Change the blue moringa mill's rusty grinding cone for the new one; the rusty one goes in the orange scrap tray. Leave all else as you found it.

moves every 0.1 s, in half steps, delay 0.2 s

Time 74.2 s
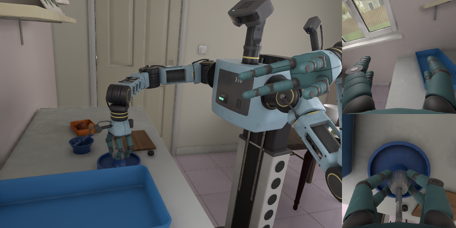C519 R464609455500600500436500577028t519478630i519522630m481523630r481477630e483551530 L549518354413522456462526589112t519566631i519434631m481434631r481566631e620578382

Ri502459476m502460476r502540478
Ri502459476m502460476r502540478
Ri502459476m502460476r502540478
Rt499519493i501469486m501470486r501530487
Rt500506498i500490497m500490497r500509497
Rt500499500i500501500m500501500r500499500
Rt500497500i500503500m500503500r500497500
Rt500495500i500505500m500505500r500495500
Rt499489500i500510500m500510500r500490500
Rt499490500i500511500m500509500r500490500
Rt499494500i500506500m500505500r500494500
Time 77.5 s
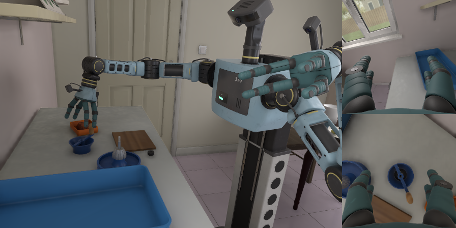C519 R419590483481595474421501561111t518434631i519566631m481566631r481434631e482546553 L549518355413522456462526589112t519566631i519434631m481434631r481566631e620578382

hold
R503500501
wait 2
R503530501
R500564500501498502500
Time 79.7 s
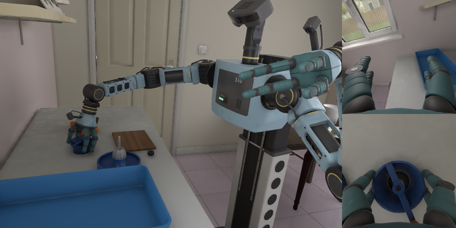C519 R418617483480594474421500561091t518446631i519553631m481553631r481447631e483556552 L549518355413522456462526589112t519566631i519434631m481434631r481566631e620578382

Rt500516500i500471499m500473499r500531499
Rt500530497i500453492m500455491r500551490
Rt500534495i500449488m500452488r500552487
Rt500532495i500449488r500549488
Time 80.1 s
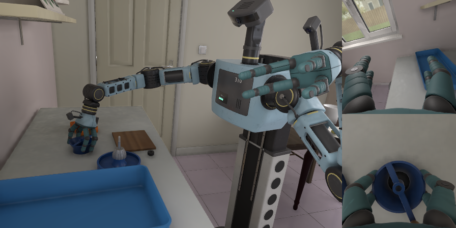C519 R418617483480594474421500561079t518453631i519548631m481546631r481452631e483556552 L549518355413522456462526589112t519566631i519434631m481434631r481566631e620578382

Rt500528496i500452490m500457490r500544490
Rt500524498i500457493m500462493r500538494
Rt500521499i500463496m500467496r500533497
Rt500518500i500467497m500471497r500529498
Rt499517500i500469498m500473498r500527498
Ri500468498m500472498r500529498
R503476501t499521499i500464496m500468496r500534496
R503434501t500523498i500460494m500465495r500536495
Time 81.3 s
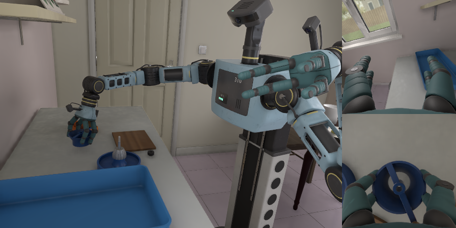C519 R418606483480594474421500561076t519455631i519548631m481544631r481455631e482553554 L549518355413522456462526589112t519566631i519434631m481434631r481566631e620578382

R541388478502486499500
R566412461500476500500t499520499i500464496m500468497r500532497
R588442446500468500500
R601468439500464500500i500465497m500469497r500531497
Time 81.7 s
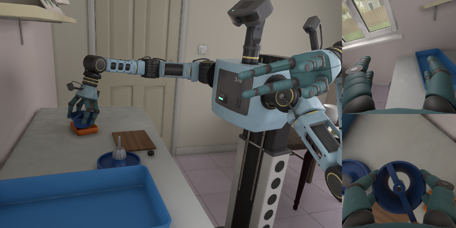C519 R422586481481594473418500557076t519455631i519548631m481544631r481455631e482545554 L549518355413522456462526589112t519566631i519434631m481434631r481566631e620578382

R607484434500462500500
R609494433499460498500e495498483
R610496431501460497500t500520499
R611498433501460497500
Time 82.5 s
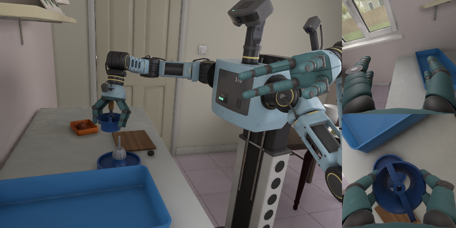C519 R457581458494594468401499517077t519455631i519548631m481544631r481455631e481543549 L549518354413522456462526589112t519566631i519434631m481434631r481566631e620578382

R517542493
hold
hold
hold
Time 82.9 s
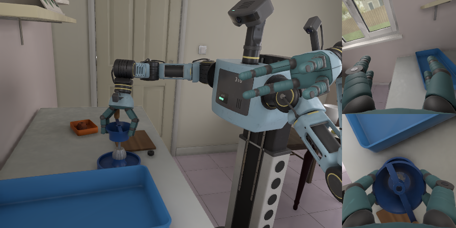C519 R464588454497594467400500508077t519455631i519548631m481544631r481455631e481547546 L549518354413522456462526589112t519566631i519434631m481434631r481566631e620578382

hold
hold
R501500502
R501504502498500501500
R503506501496500501500
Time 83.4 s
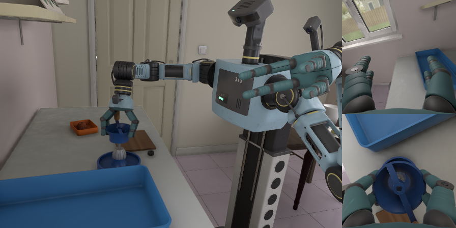C519 R464588454497594467400500508077t519455631i519548631m481544631r481455631e481547546 L549518354413522456462526589112t519566631i519434631m481434631r481566631e620578382

R503506503i501464496m501468496r501532497
R503508503496500501500
R501510504
R501510504
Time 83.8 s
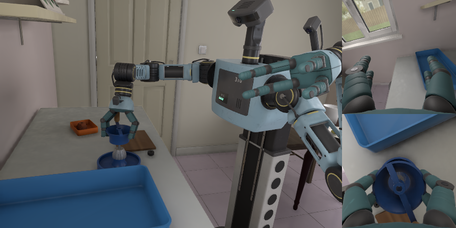C519 R464590454497594466400500508077t519455631i519548631m481544631r481455631e481548547 L549518354413522456462526589112t519566631i519434631m481434631r481566631e620578382

R501510504
R501510504
R501512504i501465496m501468496r501532497
R501510502e500498500
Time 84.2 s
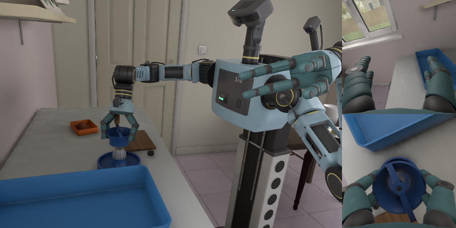C519 R464592454497594465400499508077t519455631i519548631m481544631r481455631e481549548 L549518354413522456462526589112t519566631i519434631m481434631r481566631e620578382

R501510502
R501510502
R503510503
hold
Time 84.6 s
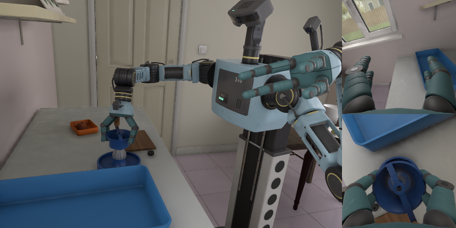C519 R464594454497593465400499508077t519455631i519548631m481544631r481455631e481550548 L549518354413522456462526589112t519566631i519434631m481434631r481566631e620578382

R501502504i501465496m501469496r501531497
hold
hold
Ri501465496m501469497r501531497
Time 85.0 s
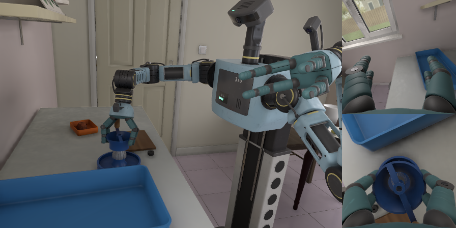C519 R464596453497594465400499508077t519455631i519548631m481544631r481455631e481550548 L549518354413522456462526589112t519566631i519434631m481434631r481566631e620578382

Ri501466496m501469497r501531497
hold
hold
R502496506
hold
Rt499519499i501466497m501469497r501531497
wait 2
R502514506
R502532506i501466496m501469496r501531497
R500538506i501466496m501469496r501531497
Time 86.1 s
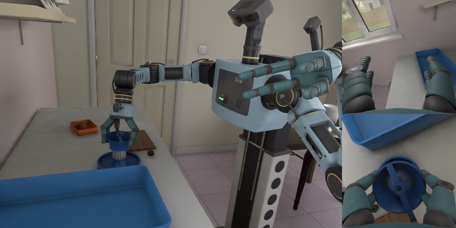C519 R464596454497593465400499508077t518455631i519548631m481544631r481455631e481550548 L549518354413522456462526589112t519566631i519434631m481434631r481566631e620578382

R502534506t500515500i501474499m501476499r501524499
Rt500505500i500491500m500492500r500508500
Rt500499500i500501500m500501500r500499500
Rt500497500i500503500m500503500r500497500
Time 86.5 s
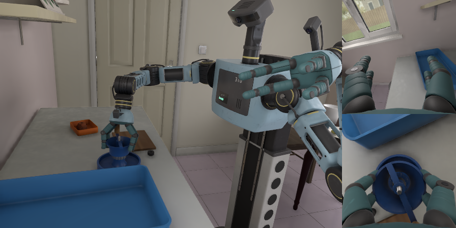C519 R464602454497593465400499508077t518455631i519549631m481544631r481455631e482553548 L549518354413522456462526589112t519566631i519434631m481434631r481566631e620578382

Rt500495500i500504500m500504500r500496500
R500502504t500483500i500516500m500516500r500483500
Rt500478499i500518499m500522499r500477499
Rt500484499i500512499m500517499r500484499
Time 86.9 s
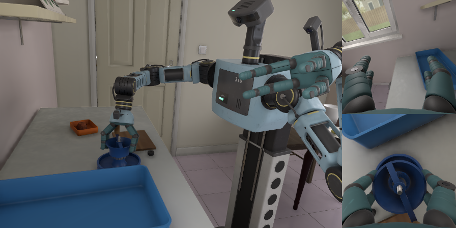C519 R464602454497594465400499508087t518450631i519554631m481550631r481450631e482553548 L549518355413522456462526589112t519566631i519434631m481434631r481566631e620578382

Rt500496500i500503500m500506500r500495500
Rt500502501
Ri500498501m500498501
Ri500499500
Rt500501500i500499500
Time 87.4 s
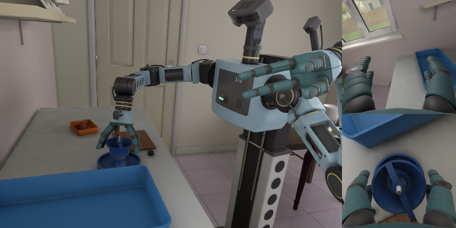C519 R464602454497594465400499508111t518433631i519567631m481567631r481433631e482553548 L549518354413522456462526589112t519566631i519434631m481434631r481566631e620578382

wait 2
R501456504
R501414504
R503382503e494450491
R507378506500498500500t500505500i500495500m500495500r500505500e496446495
R527402526502486499500
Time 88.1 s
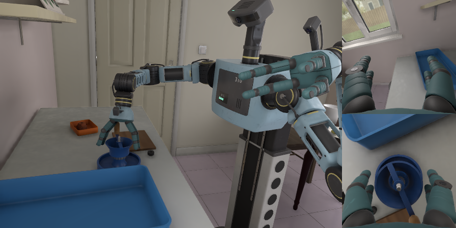C519 R464599454497594465400499508111t518434631i519566631m481566631r481434631e481551548 L549518354413522456462526589112t519566631i519434631m481434631r481566631e620578382

R548434550504470500500t500510500i500490500m500490500r500510500
R553466559508448503500t500512500i500489500m500488500r500512500
R548484556509430507500t500512500i500489500m500489500r500512500
R542496548511420506500t500511500i500490500m500489500r500511500
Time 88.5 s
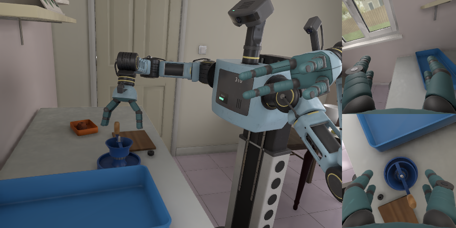C519 R467579457499594465400499501103t518440631i519560632m481561631r481439631e481544550 L549518354413522456462526589112t519566631i519434631m481434631r481566631e620578382

R538500543511416506500t500511500i500490500m500489500r500511500
R538502541511414506500t500511500i500489500m500489500r500511500
R538502541512414508500t500511500i500490500m500489500r500511500e498496501
R538504541512414508500t500505500i500489500m500489500r500510500e500494500
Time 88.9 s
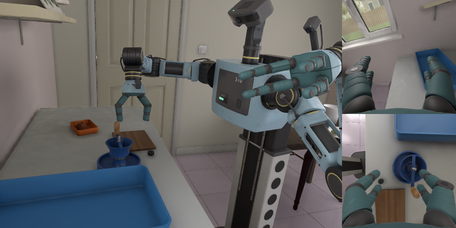C519 R475577466508596472409496459076t518455631i519548632m481547631r481453631e482543555 L549518355413522456462526589112t519566631i519434631m481434631r481566631e620578382

R535506540510416509500t500505500i500496500m500496500r500505500
R534512536509416507500i500496500m500495500r500504500
R530518533507416508500t500504499i500495499m500495499r500505499
R526526528507416508500t500514497i500478495m500478495r500522495
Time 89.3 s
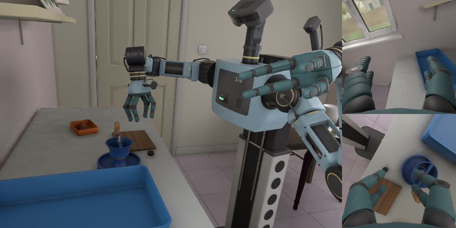C519 R482578473514598484441495420055t518465631i519536632m481536632r481464631e482543555 L549518355413522456462526589112t519566631i519434631m481434631r481566631e620578382

R523534525506416510500t500505500i500495500m500495500r500505500
R519544521504416509500t500501500i500499500m500499500r500501500
R517554515500414511500t500498502i500503502m500504502r500496502e501518502
R511564511497414510500t500500501e501520504
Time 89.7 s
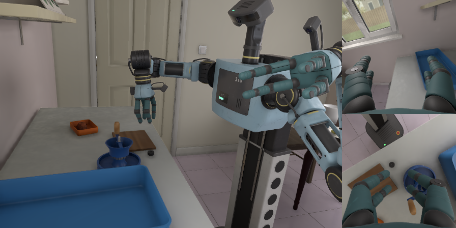C519 R486582478514599495487497401032t519475630i519524630m481523629r481477629e482545555 L549518355413522456462526589112t519566631i519434631m481434631r481566631e620578382

R507572508497416510500i500499500e501520504
R505576507495416510500
R504578505495416510500
R504578505495416510500
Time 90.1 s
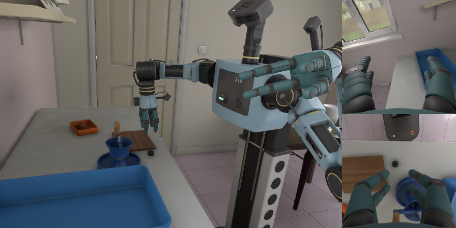C519 R488592480508600501537498407038t518473631i519527631m481527631r481473631e482548555 L549518355413522456462526589112t519566631i519434631m481434631r481566631e620578382

R504574505495420510500
R504556505497438508500
R504534505498462505500
hold
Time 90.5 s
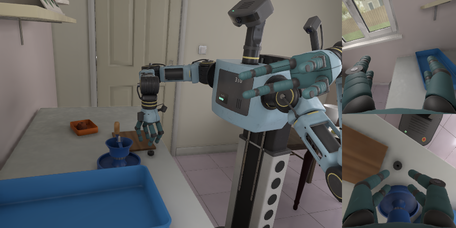C519 R488606480502600501577499436037t518473631i519526631m481527631r481473631e483553556 L549518355413522456462526589112t519566631i519434631m481434631r481566631e620578382

R501504502
hold
R501500502
hold
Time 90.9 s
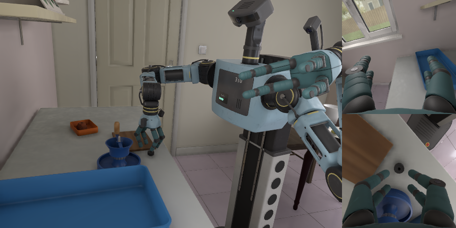C519 R489610480500600500586500450037t518473631i519526631m481527631r481473631e483554557 L549518355413522456462526589112t519566631i519434631m481434631r481566631e620578382

hold
R500518500
R499534498
R499546498
R501544502
R501536504
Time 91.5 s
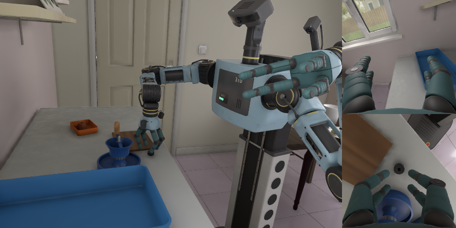C519 R488613480500600500586500449037t518473631i519526631m481527631r481473631e483556556 L549518355413522456462526589112t519566631i519434631m481434631r481566631e620578382

R501524502498500501500
R501512502
hold
hold
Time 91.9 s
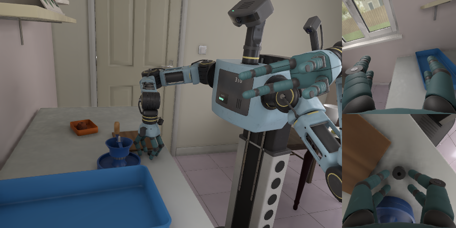C519 R488620480500600500586500449037t518473631i519526631m481527631r481473631e484558556 L549518355413522456462526589112t519566631i519434631m481434631r481566631e620578382

Rt500507500i500494500m500493500r500506500
Rt500513500i500488500m500487500r500513500
hold
Rt500509497i500488497m500487496r500513496
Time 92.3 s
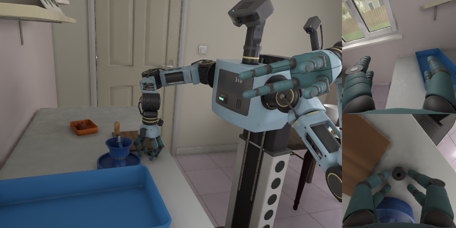C519 R488620480500600500586500449031t518477632i519524631m481524631r481476631e484559556 L549518355413522456462526589112t519566631i519434631m481434631r481566631e620578382

Rt500515493i500477490m500479490r500521490
Rt500519490i500470484m500476486r500524486
hold
Ri500470484r500515491
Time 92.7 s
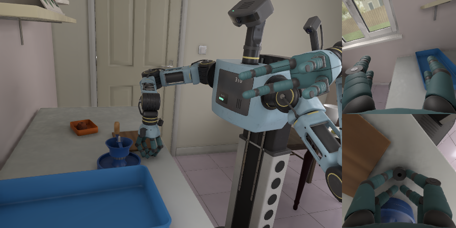C519 R488620480500600500586500449020t518483631i519519631m481506627r481494627e484559556 L549518355413522456462526589112t519566631i519434631m481434631r481566631e620578382

Rm500485491
Ri500470484
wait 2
R500470500500494500500
R499438498500488500500
R496402491500472500500e490454491
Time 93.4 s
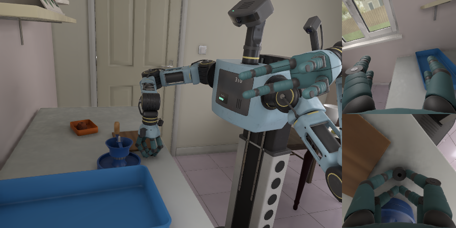C519 R488620480500600500586500450019t518483630i519519631m481505626r481495626e484559556 L549518355413522456462526589112t519566631i519434631m481434631r481566631e620578382

R494380485500458500500
R492366480500446500500
R489364477500442500500
R481370469500436500500
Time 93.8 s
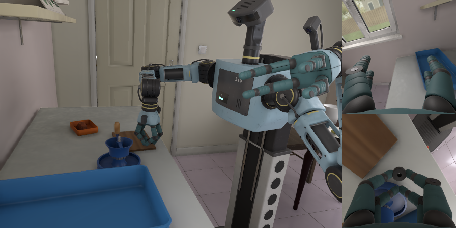C519 R487604478500600500594500465019t518483630i519519631m481505626r481495626e482552555 L549518355413522456462526589112t519566631i519434631m481434631r481566631e620578382

R470384456500432500500
R454414438500428500500
R440444423500426500500
R426472411500424500500
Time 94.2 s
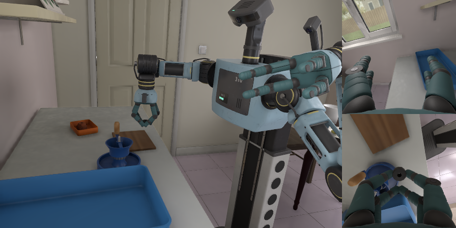C519 R483582472500600499600500503019t518483630i519519631m481505626r481495626e481543548 L549518355413522456462526589112t519566631i519434631m481434631r481566631e620578382

R423492408499428503500e514480398
R434516425499442503500
R454534449499460503500
R475548473497478503500
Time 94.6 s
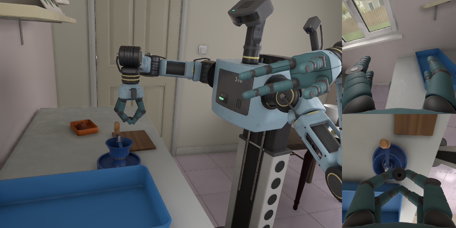C519 R471577456501600500590499545019t518483630i519518631m481505626r481495626e482539533 L549518354413522456462526589112t519566631i519434631m481434631r481566631e620578382

R488552492
R496540500
hold
hold
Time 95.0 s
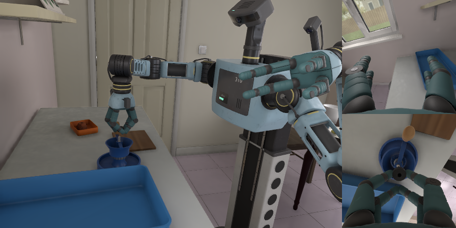C519 R467585451500600500583500556019t518483630i519518631m481505626r481495626e483541525 L549518355413522456462526589112t519566631i519434631m481434631r481566631e620578382

hold
Ri500469483
hold
R501502504
R499506503
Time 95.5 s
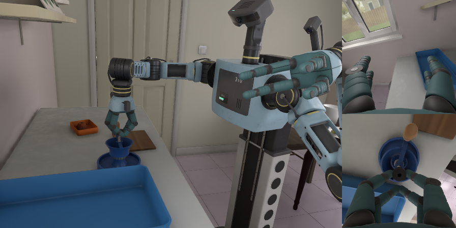C519 R467587451500600499583500556019t518483630i519518631m481505626r481495626e483542526 L549518354413522456462526589112t519566631i519434631m481434631r481566631e620578382

R498510501
R498512501
R501512502
R501512504
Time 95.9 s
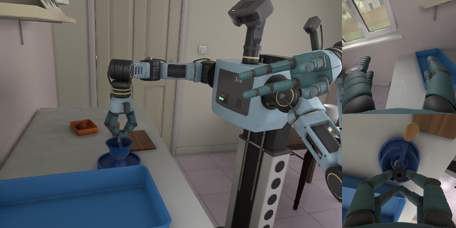C519 R466588451500600499583500556019t518483630i519518631m481505626r481495626e483543526 L549518354413522456462526589112t519566631i519434631m481434631r481566631e620578382

R501512504
R501514502
R501512502
R501512504
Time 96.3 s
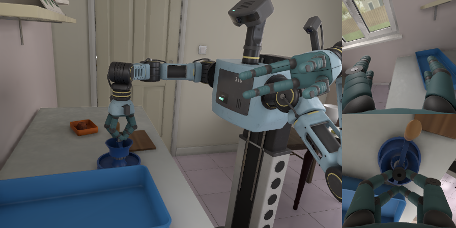C519 R466590451500600499583501556019t518483630i519518631m481505626r481495626e483544526 L549518355413522456462526589112t519566631i519434631m481434631r481566631e620578382

R501510504
hold
R501502502500498500500
hold
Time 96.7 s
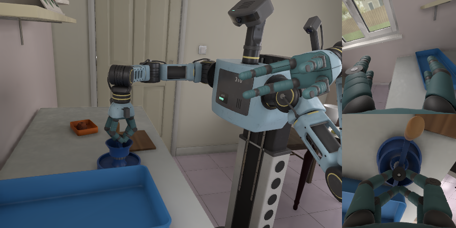C519 R466592451500600499583500556019t518483630i519518630m481505626r481495626e483545526 L549518354413522456462526589112t519566631i519434631m481434631r481566631e620578382

hold
hold
R496500501500520500500t500519492i500469482m500484490r500516490
R493500498500544500500
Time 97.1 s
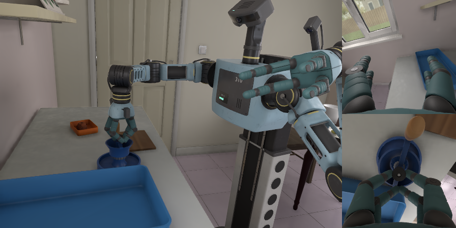C519 R466592451500600500582500557019t519482630i519518630m481505626r481495626e483545526 L549518355413522456462526589112t519566631i519434631m481434631r481566631e620578382

R486500497500582500500e503496492
R482500498500614500500e503494490
R477500501500636500500
R476500505498644501500i500468482m500483490r500517490
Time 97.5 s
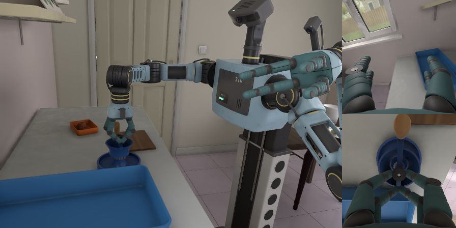C519 R465592451500600500596500529019t518483630i519518630m481505626r481495626e484545525 L549518354413522456462526589112t519566631i519434631m481434631r481566631e620578382

R477500511498648501500
R479500517498648501500
R482500520500648500500e497502510
R486500525500648500500e495498515
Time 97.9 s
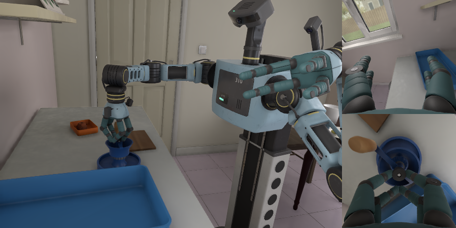C519 R461592451500600500585500448019t519483630i519518630m481505626r481495626e484545524 L549518354413522456462526589112t519566631i519434631m481434631r481566631e620578382

R491500527500648500500
R497500529500648500500
R501500530500646500500
R507500529500646500500
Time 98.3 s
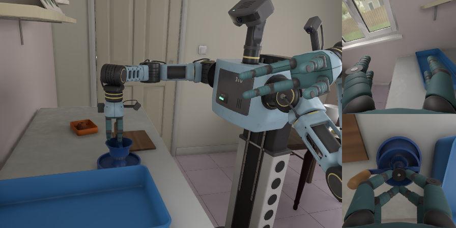C519 R459592454500600500515500401019t519483630i519518630m481505626r481495626e483545527 L549518354413522456462526589112t519566631i519434631m481434631r481566631e620578382

R513500527500648500500e495508521
R516500524500648500500e497506519
R521500520499648498500e497506514
R524500516499648498500e497506510
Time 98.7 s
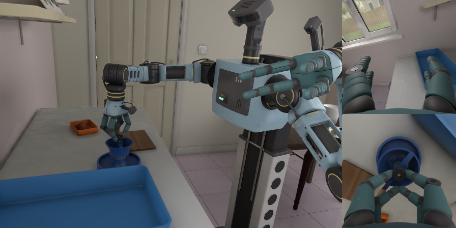C519 R460592458499600500434499425019t519483630i519518630m481505626r481495626e482547531 L549518354413522456462526589112t519566631i519434631m481434631r481566631e620578382

R525500509499648498500e499508509
R526498505500648500500e500506500
R525498499500646500500e502508493
R523498493500644500500t500515495i500475488m500487493r500513493e503510486
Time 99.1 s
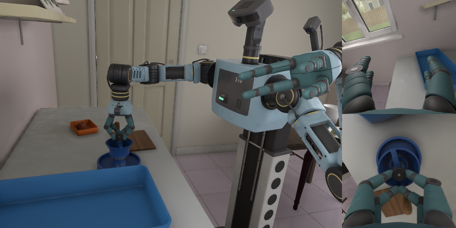C519 R464592459500600499400500502019t519483630i519518630m481505626r481495626e482548534 L549518354413522456462526589112t519566631i519434631m481434631r481566631e620578382

R518500491499628498500t500505499i500491497m500496498r500504498e503508486
R514500492499604498500t500499500i500501500m500501500r500499500
R509500494499564498500t500497500i500503500m500503500r500497500
R506500498500532500500t500495500i500505500m500505500r500495500
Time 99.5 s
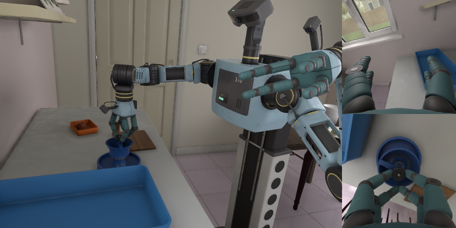C519 R467592458500600500433500574021t519482631i519518630m481506626r481494626e482550533 L549518355413522456462526589112t519566631i519434631m481434631r481566631e620578382

Rt500493500i500507500m500512503r500488503
Rt500496500m500514503r500486503
R501498504i500502500m500512503r500488503
Rm500508502r500492502
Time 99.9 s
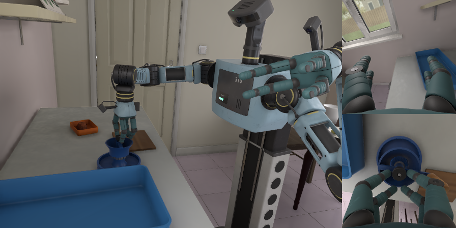C519 R468592457500600500449500586033t519475631i519525630m481514628r481486628e482550532 L549518354413522456462526589112t519566631i519434631m481434631r481566631e620578382

R497498508500474500500i500499501m500505502r500495502
R492498514500432500500
R485498517500390500500
R482498514500366500500m500501500r500499500e498492507
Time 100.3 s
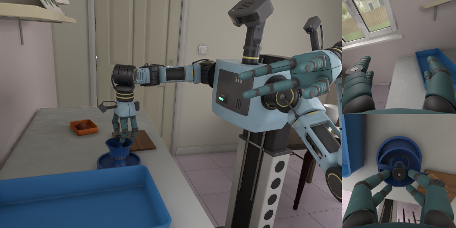C519 R468592458500600500443500582034t519475631i519526631m481524631r481476631e482550532 L549518354413522456462526589112t519566631i519434631m481434631r481566631e620578382

R480498508500354500500e499484503
R480498504500350500500
R480498499500348500500
R481498497500348500500
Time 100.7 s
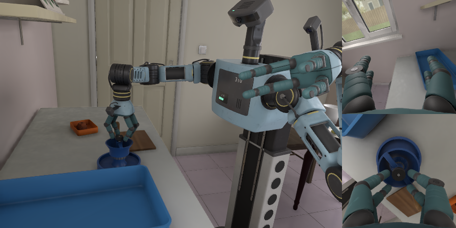C519 R465592459500600500402500518034t519475631i519525631m481525631r481475631e482549533 L549518355413522456462526589112t519566631i519434631m481434631r481566631e620578382

R482500492500348500500
R486500491500348500500
R489500487500348500500e503488481
R494498485500348500500
